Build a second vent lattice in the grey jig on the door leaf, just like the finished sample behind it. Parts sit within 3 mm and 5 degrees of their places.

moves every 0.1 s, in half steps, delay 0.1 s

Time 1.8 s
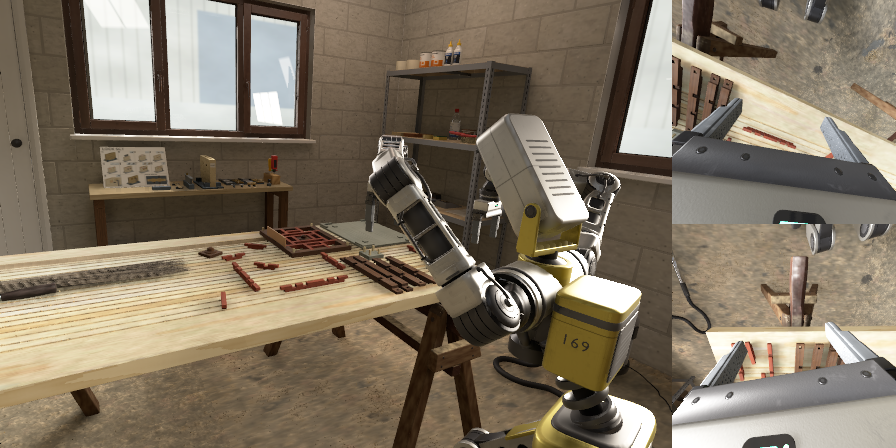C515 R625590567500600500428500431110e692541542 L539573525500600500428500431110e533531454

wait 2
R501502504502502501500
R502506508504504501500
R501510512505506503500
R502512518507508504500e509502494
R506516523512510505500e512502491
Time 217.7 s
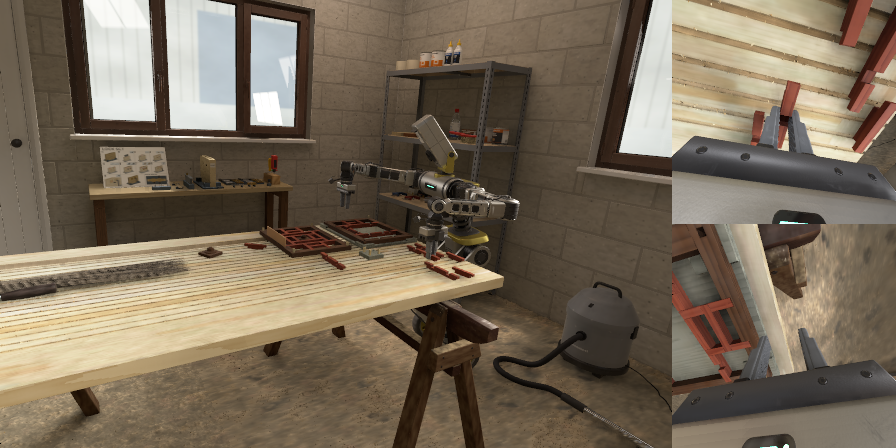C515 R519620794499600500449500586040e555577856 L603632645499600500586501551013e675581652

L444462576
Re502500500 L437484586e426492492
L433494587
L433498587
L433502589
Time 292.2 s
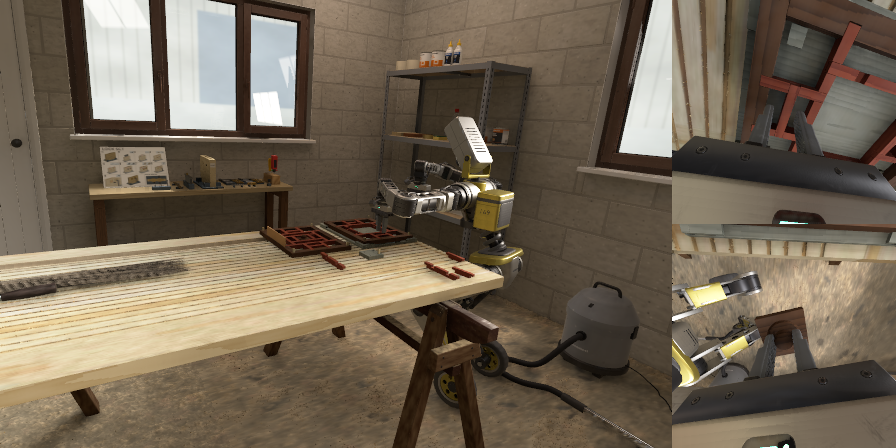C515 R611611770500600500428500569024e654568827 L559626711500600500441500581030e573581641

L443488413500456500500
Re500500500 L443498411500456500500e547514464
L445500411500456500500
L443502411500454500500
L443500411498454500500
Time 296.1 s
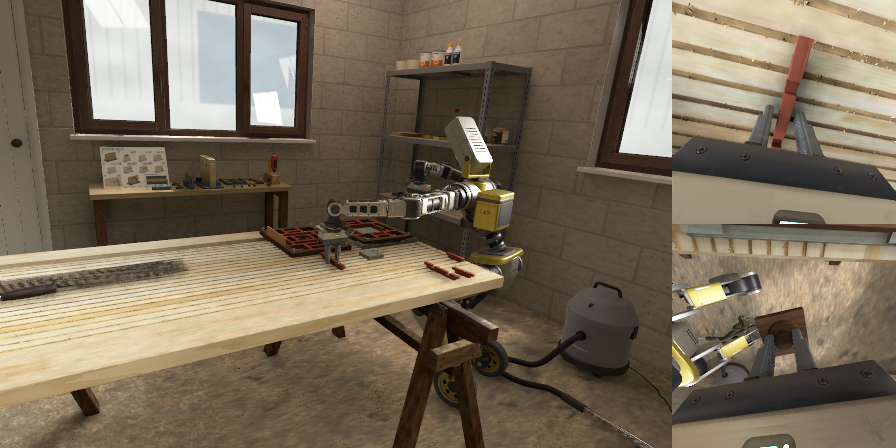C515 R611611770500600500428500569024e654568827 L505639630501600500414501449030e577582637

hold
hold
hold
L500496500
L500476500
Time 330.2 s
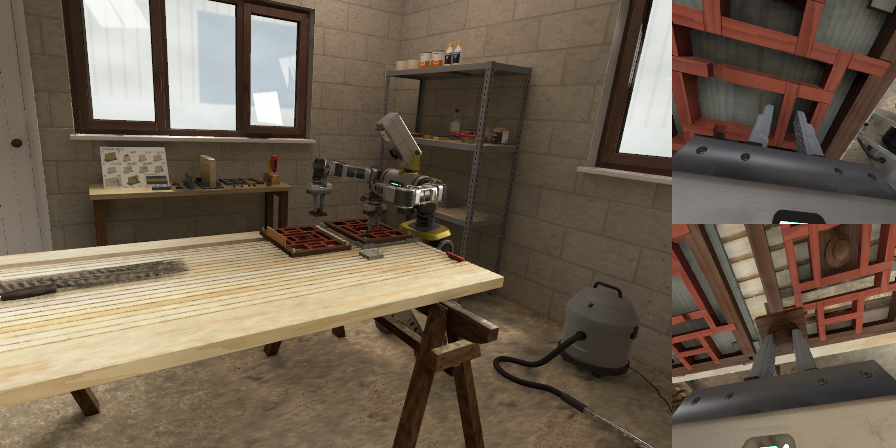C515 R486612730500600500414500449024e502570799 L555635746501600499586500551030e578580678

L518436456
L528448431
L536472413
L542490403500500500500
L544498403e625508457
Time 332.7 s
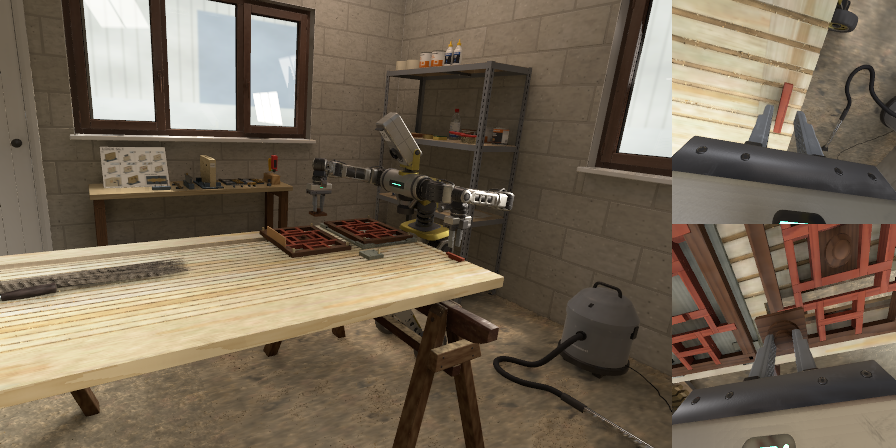C515 R486611730500600500414500449024e502570799 L632627665500600500586500551030e692582704

hold
L500500500
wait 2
L507522488
L513542476
L512548481
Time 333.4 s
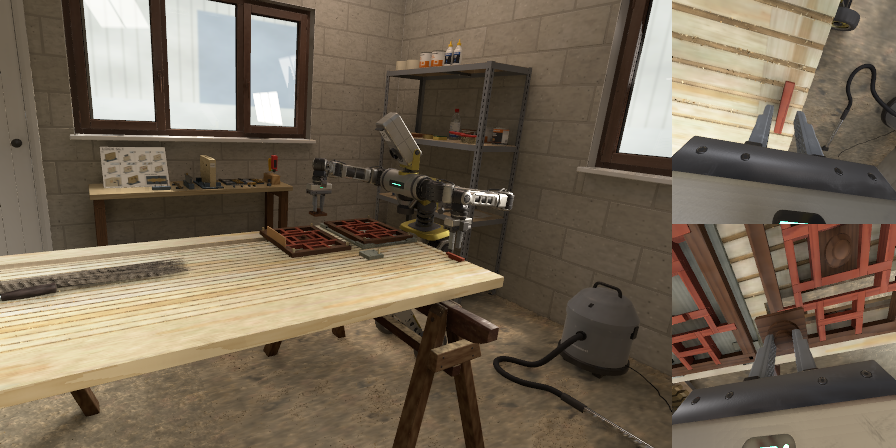C515 R486611730500600500414500449024e502570799 L633630663500600500586500551030e692582704

L504544493
L501534498
L500522500e500508502
L500512500
hold
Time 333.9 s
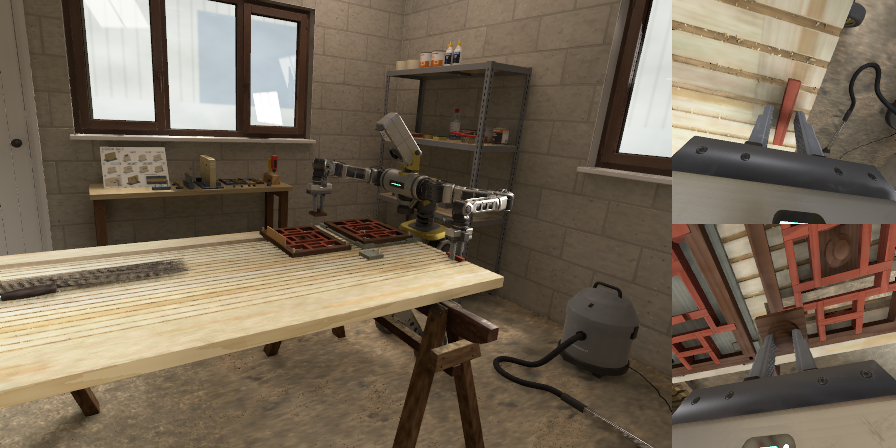C515 R486612730500600500414500449024e502570799 L634639661500600500586500551030e692582704

hold
hold
L500498500500500500470
hold
L500500500
hold
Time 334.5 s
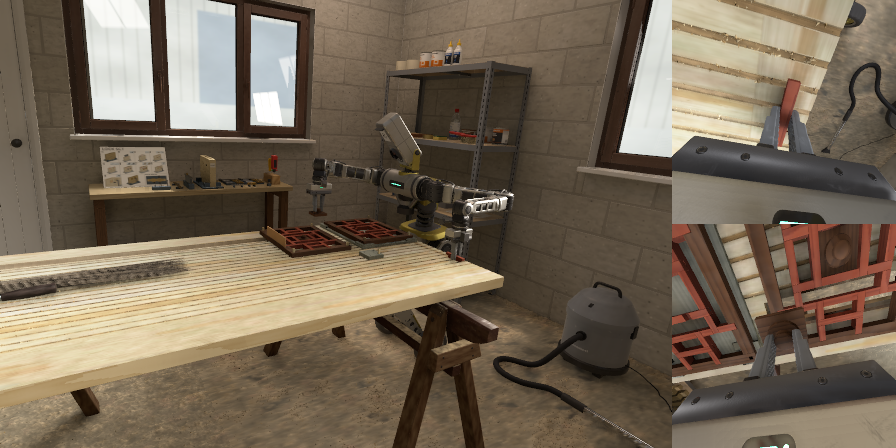C515 R486611730500600500414500449024e502570799 L634639661500600500586500551013e692583704

L500488500
L500466500
L489444507
L469428518
L446434530e477500458
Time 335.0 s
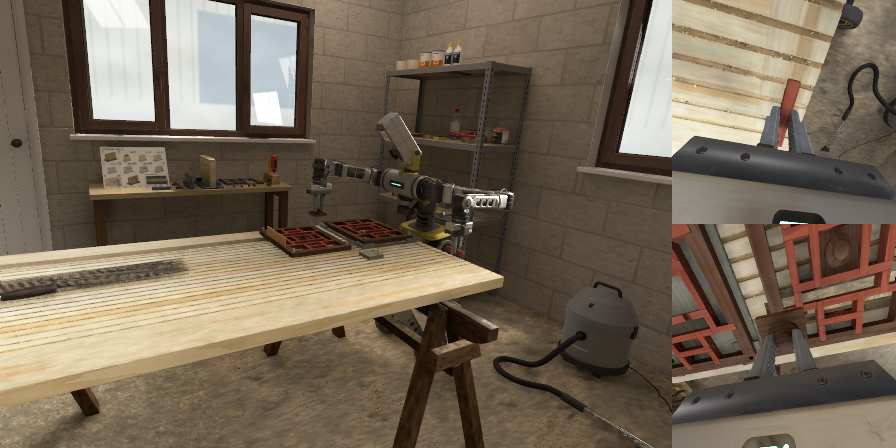C515 R486611730500600500414500449024e502570799 L632630662500600500586500551013e692582704

L428460541e468502444
L415482548e457498434
L410494551
L408498552
L410502553
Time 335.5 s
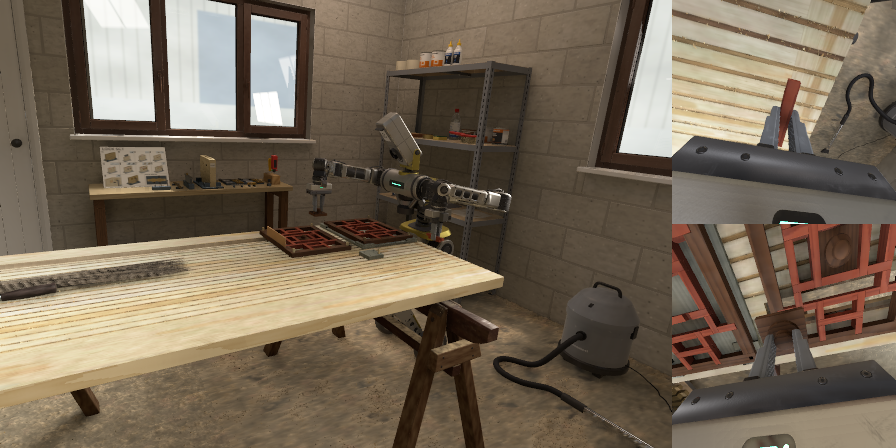C515 R486611730500600500414500449024e502570799 L611622674501600500586500551013e682581689

L411500555
L411500555
L413500557
L416500560
L417500564
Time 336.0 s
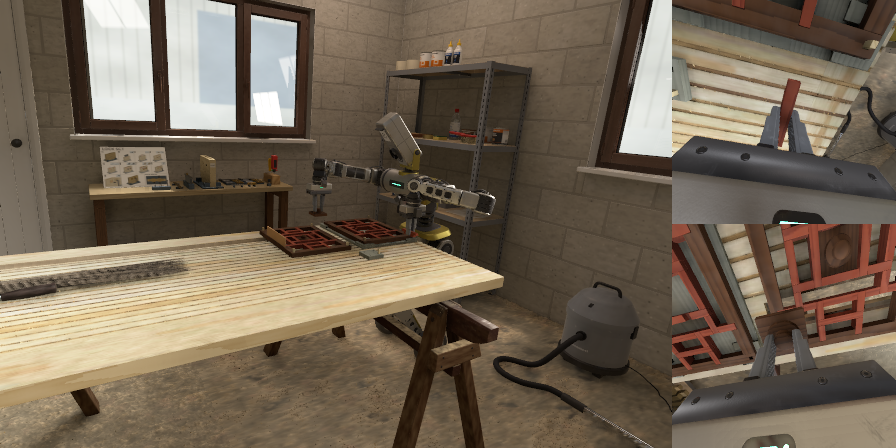C515 R486612730500600500414500449024e502570799 L587622689500600500586500551013e658580669

Re500498500 L417500564e375494469
L420500567500502502500
L425500570
L428500574
L428500577
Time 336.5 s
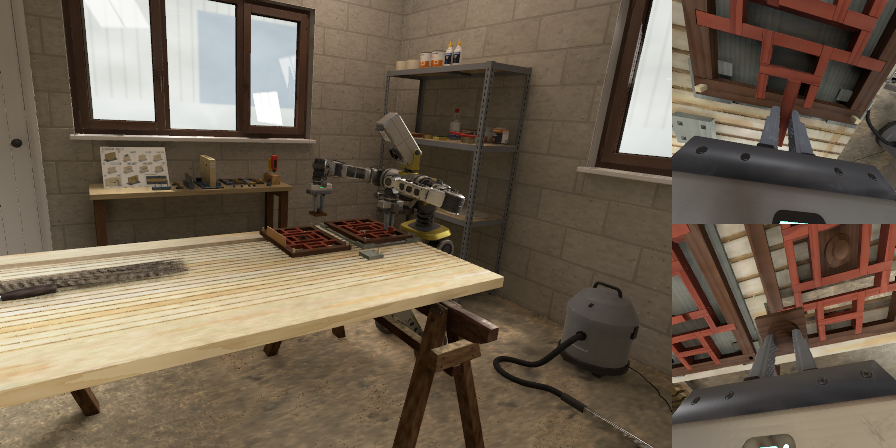C515 R486612730500600500414500449024e502570799 L565623707500600500586500551013e623580661

L431500579
L430504577e389492536
L430510575e399492541
L429516571
L438518559
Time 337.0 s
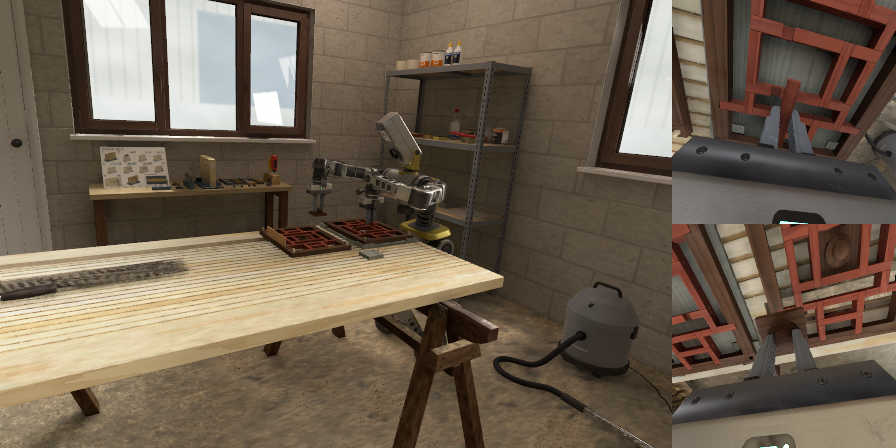C515 R486612730500600500414500449024e502570799 L546624728500600500586500551013e591578669

L455516542
L475512523
L490506509
hold
hold
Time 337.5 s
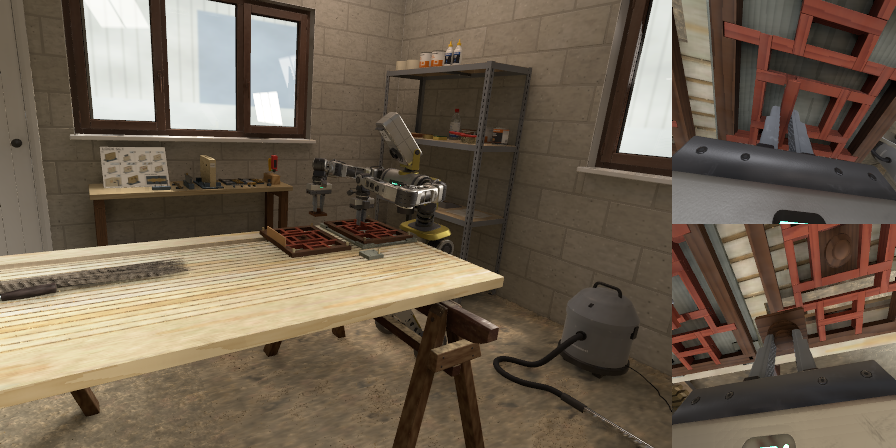C515 R486611730500600500414500449024e502570799 L537627736500600500586500551013e579580677

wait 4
L500512498
L500526498
L500530500
L500526500
L500520500
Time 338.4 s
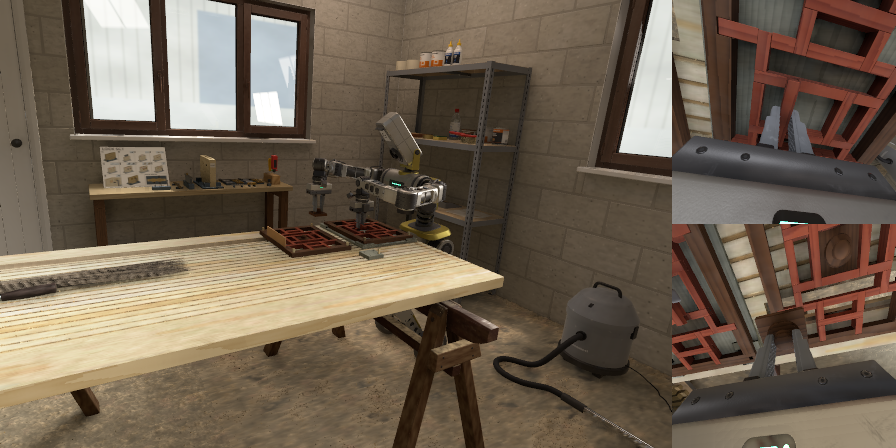C515 R486612730500600500414500449024e502570799 L537631735500600500586500551013e579582677

L502518500
L500516500
L500520500
L500518502
hold
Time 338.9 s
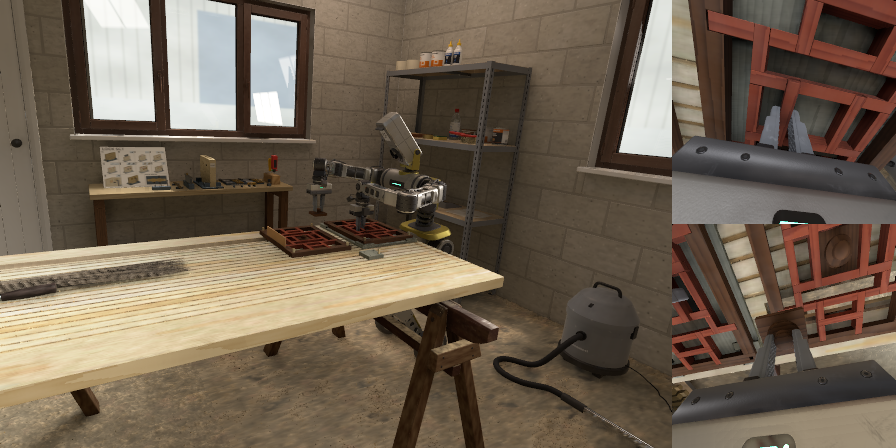C515 R486611730500600500414500449024e502570799 L537636735499600500586500551013e580584676

hold
L500504502502500501511
hold
hold
hold
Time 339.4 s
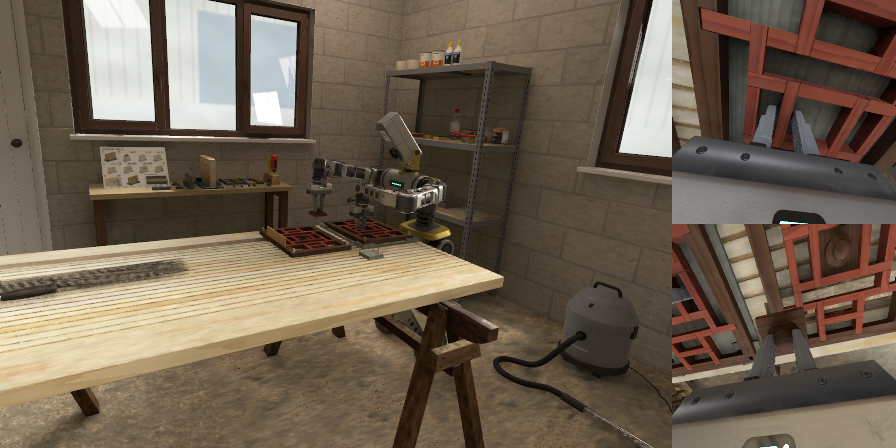C515 R486612730500600500414500449024e502570799 L538637735500600500586501550024e579585677

L500486500
L500464500
L501442487
L505428464
L509436438
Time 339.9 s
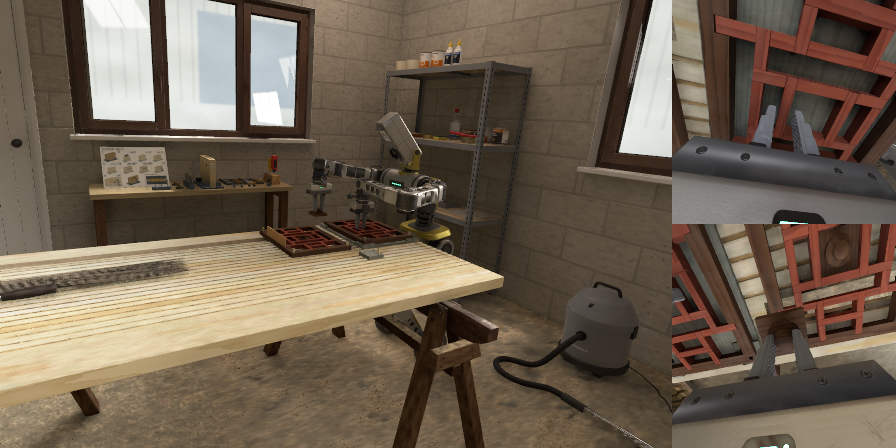C515 R486611730500600500414500449024e502570799 L538630734499600500586501550024e580581676

L514460416
L517482403500500498500
L518494399
L518500399
L518502397
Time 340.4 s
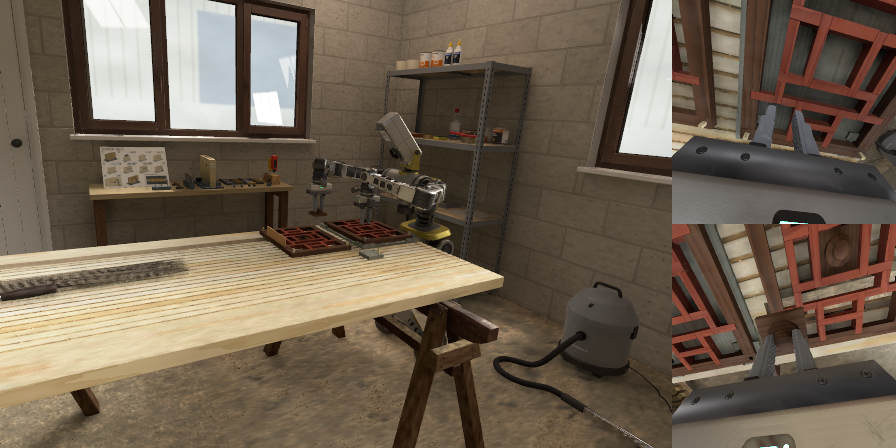C515 R486611730500600500414500449024e502570799 L542620712500600500586500550024e597578667

L518502397
L518500399
L518500399
L518504397498498500500
L516510399e540498496
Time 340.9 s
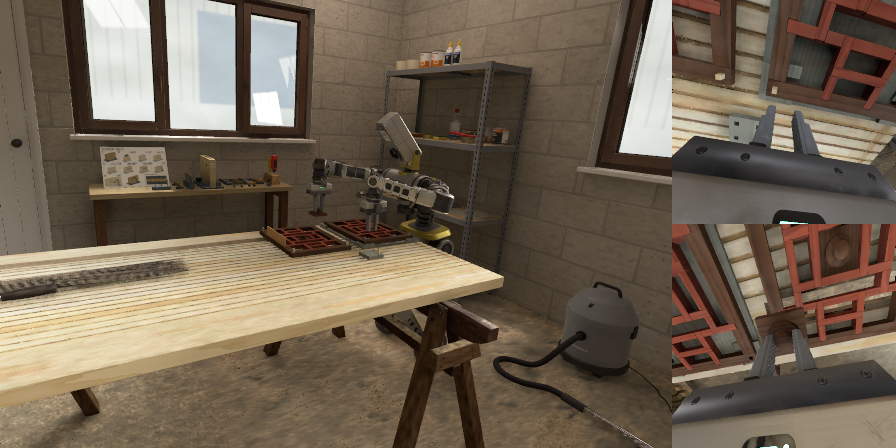C515 R486611730500600500414500449024e501570799 L547620684500600500586500550024e614580662

L517516401
L514518416
L510518440
L506512466
L503504487
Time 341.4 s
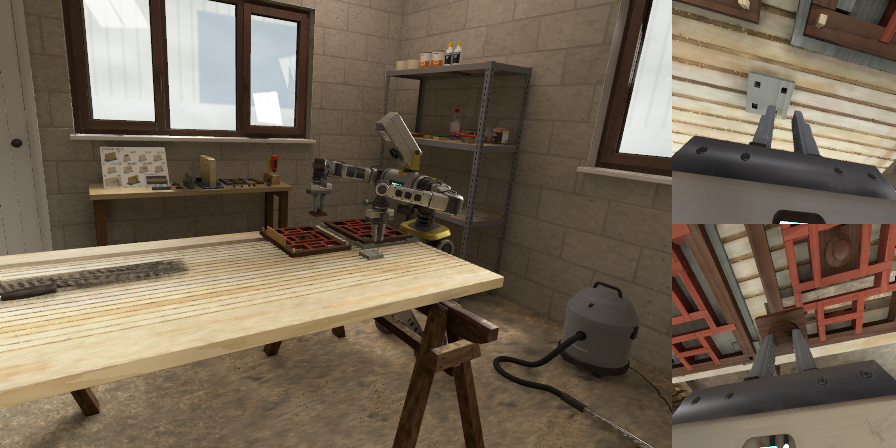C515 R486611730500600500414500449024e502570799 L551624661499600500586500551024e623581661

hold
hold
hold
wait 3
L504508491
L508518484
